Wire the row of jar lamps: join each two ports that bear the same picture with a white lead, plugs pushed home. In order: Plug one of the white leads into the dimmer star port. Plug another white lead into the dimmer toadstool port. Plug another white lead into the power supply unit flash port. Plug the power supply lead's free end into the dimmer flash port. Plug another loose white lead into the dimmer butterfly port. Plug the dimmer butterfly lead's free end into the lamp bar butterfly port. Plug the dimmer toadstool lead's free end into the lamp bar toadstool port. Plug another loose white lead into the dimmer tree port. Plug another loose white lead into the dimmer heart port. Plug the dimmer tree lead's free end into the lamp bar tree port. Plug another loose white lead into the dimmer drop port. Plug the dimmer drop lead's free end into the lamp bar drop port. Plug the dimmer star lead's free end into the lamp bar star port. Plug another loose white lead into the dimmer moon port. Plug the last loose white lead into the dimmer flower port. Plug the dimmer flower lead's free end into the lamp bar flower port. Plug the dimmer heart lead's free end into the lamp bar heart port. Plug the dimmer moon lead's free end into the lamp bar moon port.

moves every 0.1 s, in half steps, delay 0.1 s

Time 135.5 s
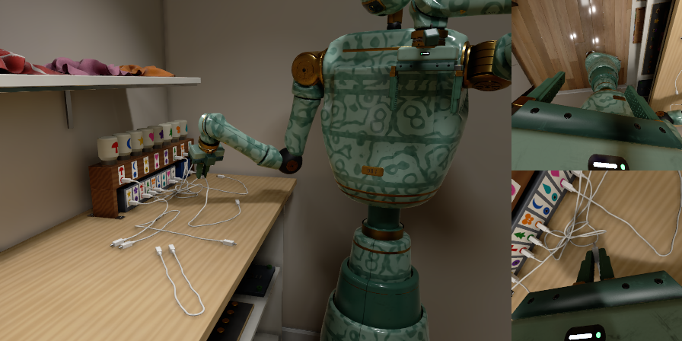C513 R448582587472587542583500556010e526566582 L588516463500600500417500555110e651466426

R425492548500460502500
R427498548500460502500
R435510548500460502500
R446524544500460502500
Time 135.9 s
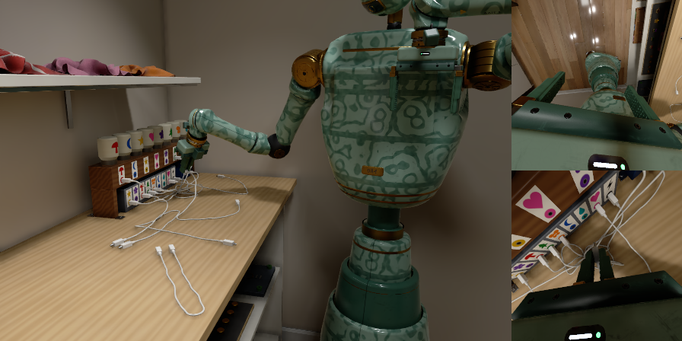C513 R432580597461586532563500577010e518556603 L588516463500600500417500555110e651466426

R462548538500460502500
R478566530498462501500
R484566525500464502500
R487552519500468502500
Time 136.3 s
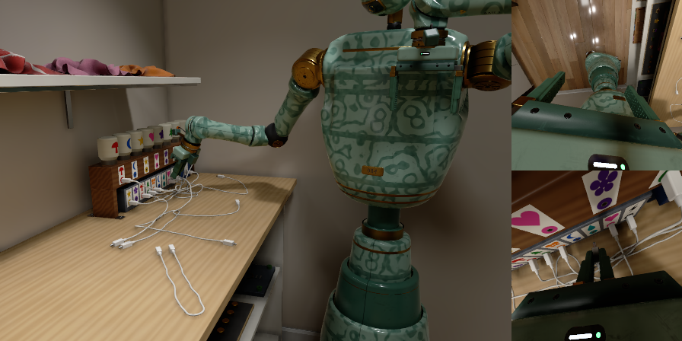C513 R423589605453586519538500593010e518549614 L588516463500600500417500555110e651466426

R493528513500480502500
hold
hold
hold
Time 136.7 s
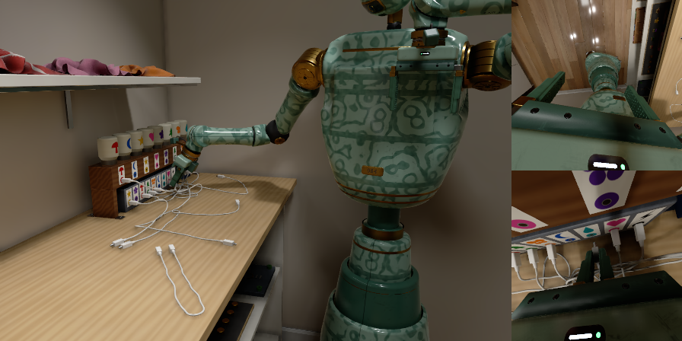C513 R421596608450586511523501597010e519547617 L588516463500600500417500555110e651466426

R494500501
R485498501
R483498502
R483500502
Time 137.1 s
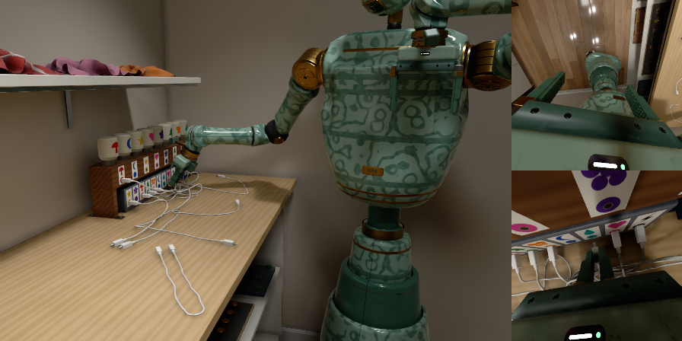C513 R419596608450586511523501597010e518547616 L588516463500600500417500555110e651466426

R485500503
R485498504
R482500506
R480500505501500502500
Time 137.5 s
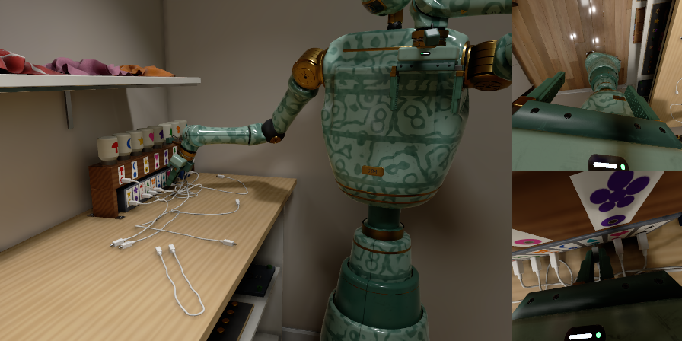C513 R416596608450586511523501597010e515546616 L588516463500600500417500555110e651466426

R480500505
R485500504
R496500501
R506500499500500502500
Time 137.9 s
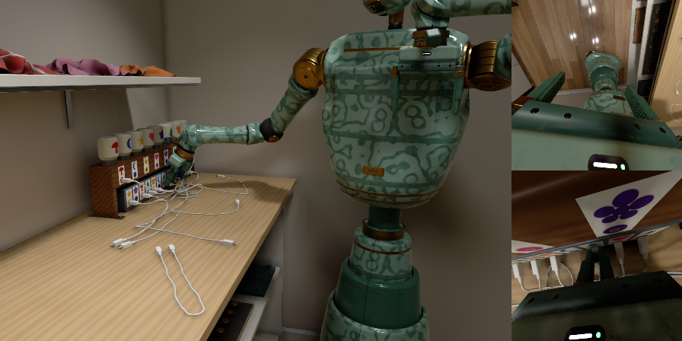C513 R415596608451586511523500597010e513545615 L589516463500600500417500555110e651466426

R506500499500500500500
R506500499
hold
hold
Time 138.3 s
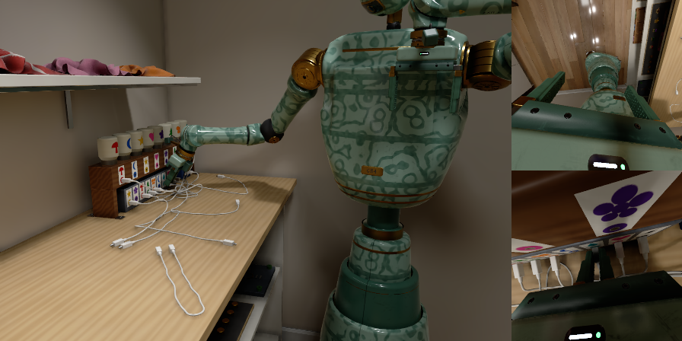C513 R415596608450586511523501597010e514546615 L588516463500600500417500555110e651466426

R506500499500500498510
hold
R504498499
hold
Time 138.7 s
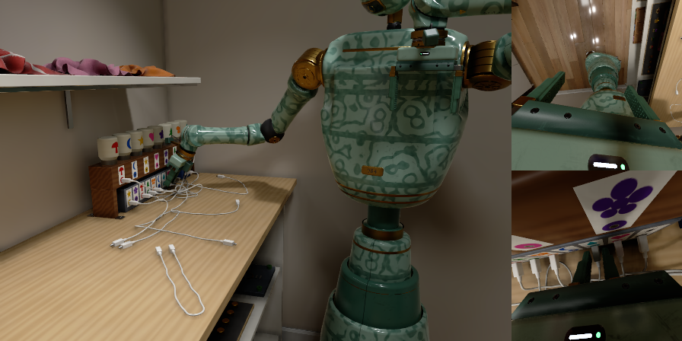C513 R416596608450586512523500597020e514546616 L588516463500600500417500555110e651466426

R502496500
R511478498
R522456493
R540440481
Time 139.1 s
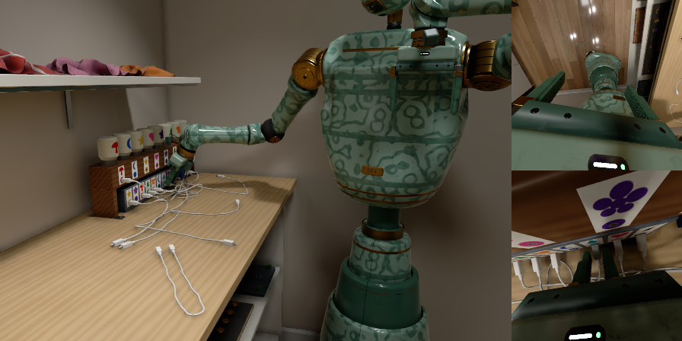C513 R417594608450586512523500597020e515545616 L588516463500600500417500555110e651466426

R555438468
R568450467
R575466473e551500519
R579490480499498498500e560502517
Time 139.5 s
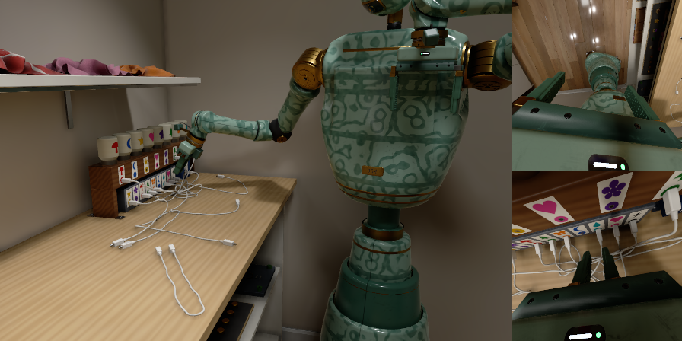C513 R428582603450586512523500597020e523546619 L588516463500600500417500555110e651466426

R579512490
R570524499499500498500
R559526504
R534516502
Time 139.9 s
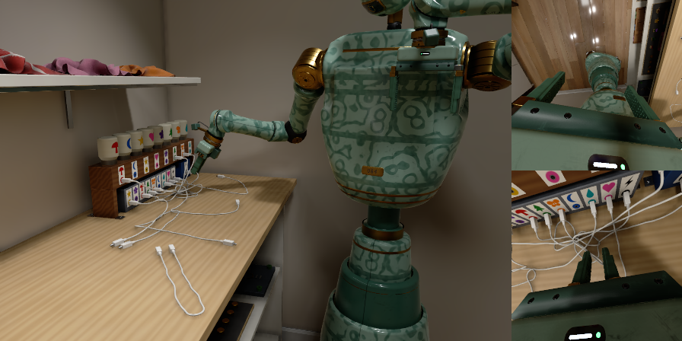C513 R446583600451587511523501597020e540547622 L588516463500600500417500555110e651466426

R512506501
hold
hold
R500498500500502500500
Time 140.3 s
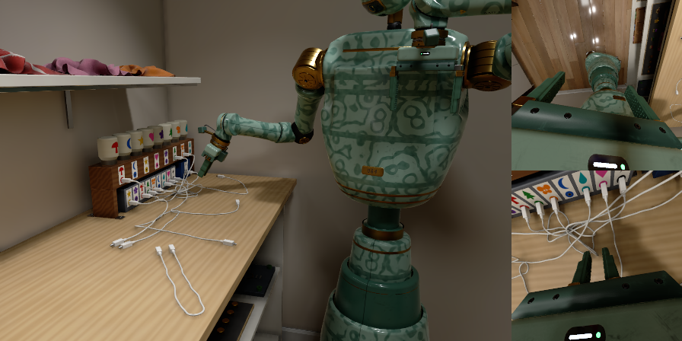C513 R449585600451587511522501597020e542547622 L588516463500600500417500555110e651466426

Re490474524
Re482444549
R500500502e476432556
Re471430551
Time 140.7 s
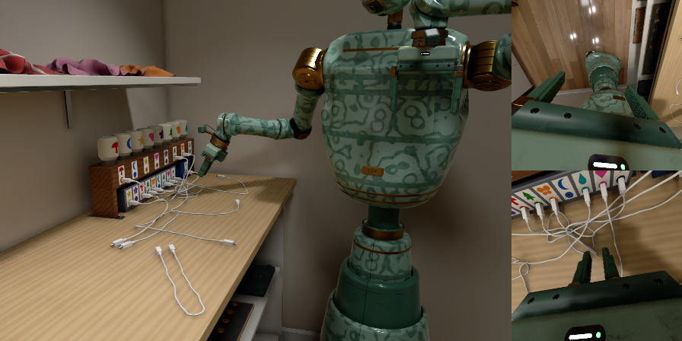C513 R449585600451587511523500597020e540542627 L588516463500600500417500555110e651466426

R500498500e469428544
Re474442531
hold
R500500500
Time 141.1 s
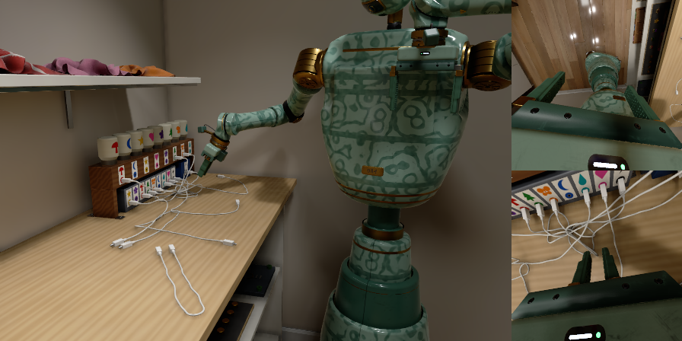C513 R449585600452587511524500597020e534528636 L588516463500600500417500555110e651466426

hold
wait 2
B502501500
B508503500
B516506499
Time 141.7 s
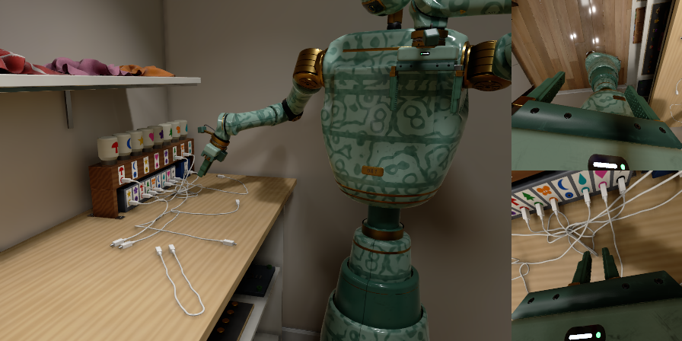C513 R449585600452587511523501597020e534527636 L588516463500600500417500555110e651466426

B523508499
B526510499
B526510499
B521508498
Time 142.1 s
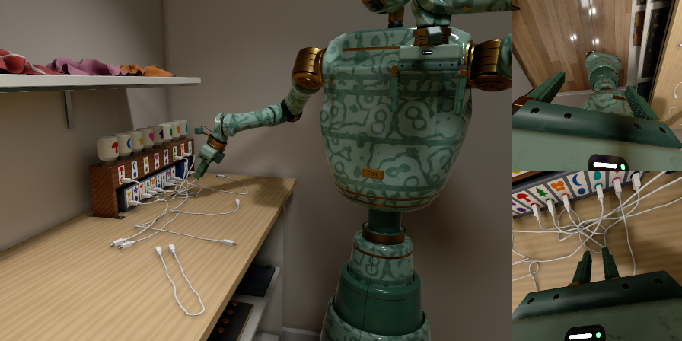C513 R447585591452587511524501597020e532527627 L586516453500600500417500556110e648466417

B514505499
B506502500
hold
hold
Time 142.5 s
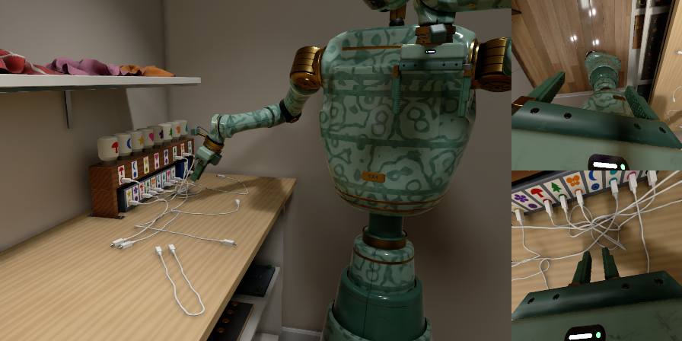C513 R445585584452587512524500597020e530527620 L584516446500600500417500556110e646466410

hold
hold
R512496495500510500500e511524488
R525494492500522500500e522546477
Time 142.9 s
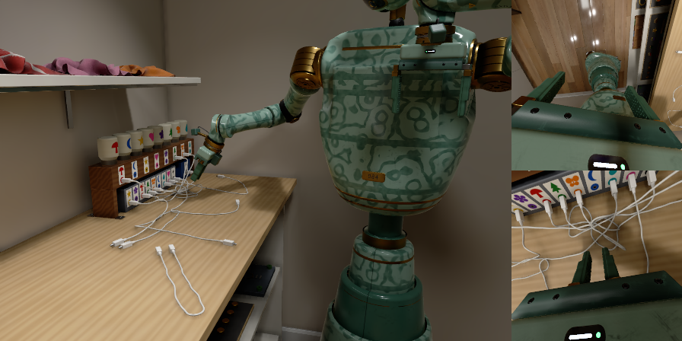C513 R445585585452587511524501597020e530527620 L584516447500600500417500556110e646466410

R536494488500530500500e519546474
R538496487500534500500
R541496483500536500500
R545498484500538500500
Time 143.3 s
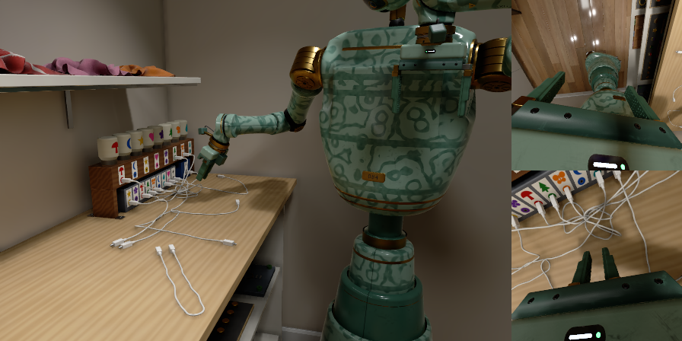C513 R452584583455587521543501590020e534536615 L584516447500600500417500556110e646466410

R547500483500540498500
R547502483500540498500
R546506480500540500500
R546510480500538500500e518552443
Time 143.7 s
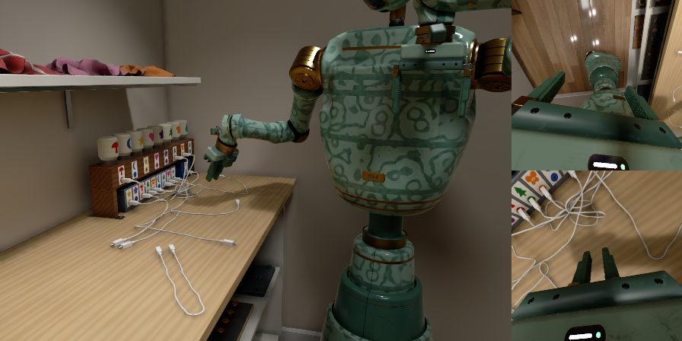C513 R462584579463587533567501574020e537545608 L584516447500600500417500556110e646466410

R546514480500538498500e525554432
R545516482502540499500
R545518482502540500500e542560395
R544522482500538500500e546554386
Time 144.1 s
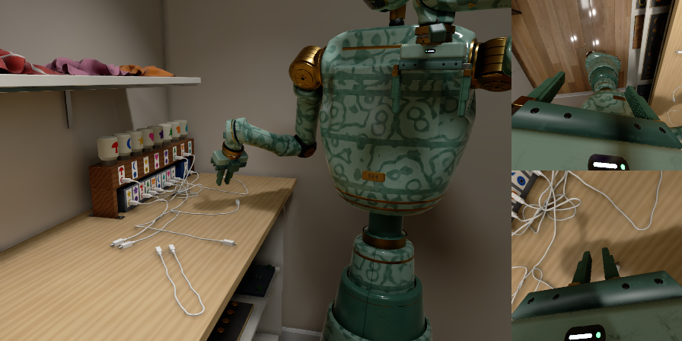C513 R472586575474587542586500552020e542557593 L584516447500600500417500556110e646466410

R541522483500538498500e538538396
R537522484500536498500
R532520487500532500500
R525516490502526500500e513508462
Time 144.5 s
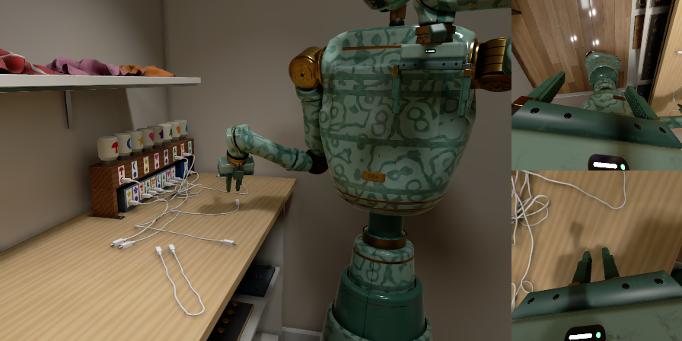C513 R480591571487587547597500526020e551566572 L584516447500600500417500556110e646466410

R514508493502514500500
hold
hold
hold
hold
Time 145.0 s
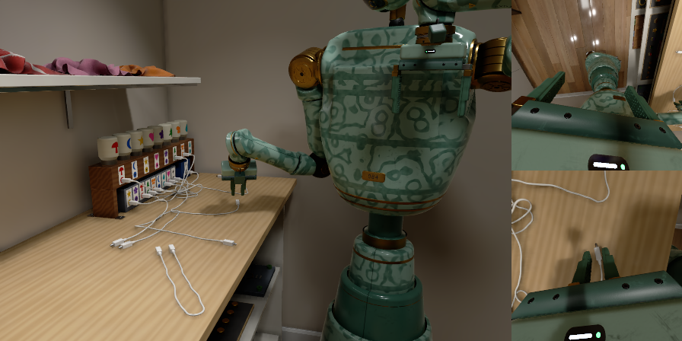C513 R484593570493587549599500514020e552567567 L584516447500600500417500556110e646466410

R500516502
R499530504498500500500e504496515
R499530504e506496510
R500524500e504498507
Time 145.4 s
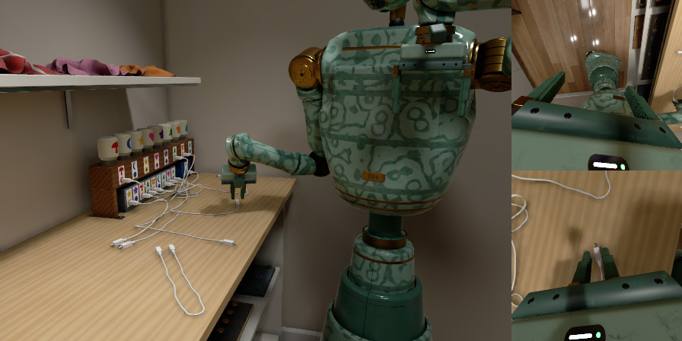C513 R483598570493587549599500514020e553566569 L584516447500600500417500556110e646466410

R500516500e503498505
R500512500e504500501
hold
hold
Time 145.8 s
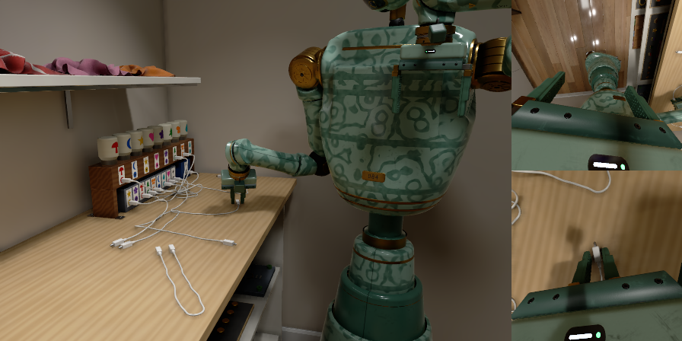C513 R483601570493587549599500514020e553566569 L584516447500600500417500556110e646466410

hold
R500500500500500500479
hold
hold
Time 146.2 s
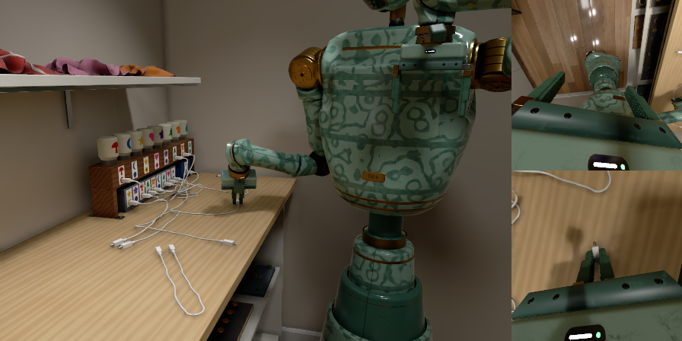C513 R483601570493587549599500514010e553566569 L584516447500600500417500556110e646466410

hold
R500490500
R500472502e498502491
R495458513500496500500
R485458536500490500500e493500502
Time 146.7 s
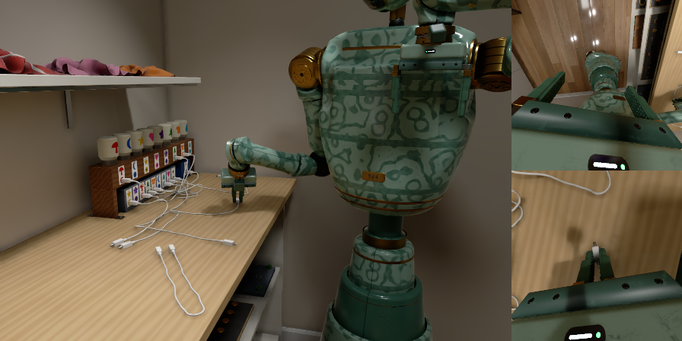C513 R483598570493587548599500514010e553566568 L584516447500600500417500556110e646466410

R476462558500482500500e494498517
R468462572500476500500e488490549
R463462584502472500500e485476585
R460464589502470500500e488458610
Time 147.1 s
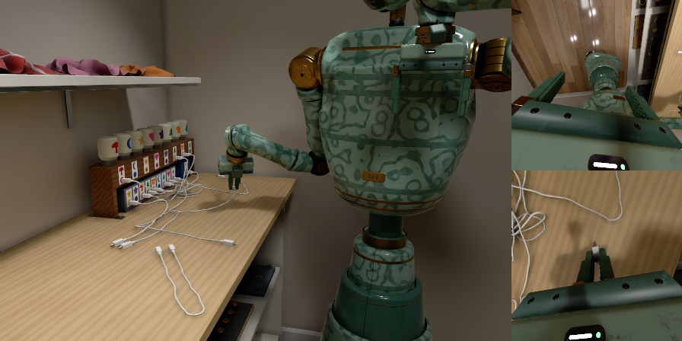C513 R478590581487587547597500526010e551565573 L584516447500600500417500556110e646466410

R459466593500468500500
R458466595500468500500
R456464594500466502500
R456466594500466502500
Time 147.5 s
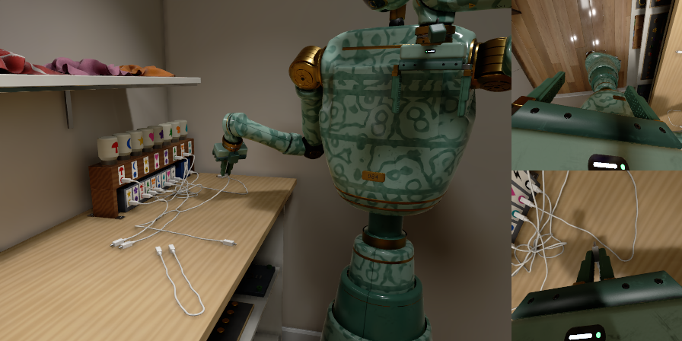C513 R469582601477587543588500548010e549554596 L584516447500600500417500556110e646466410

R456466596500468502500
R456468596501468502500
R456470596501468502500
R455472598501468502500
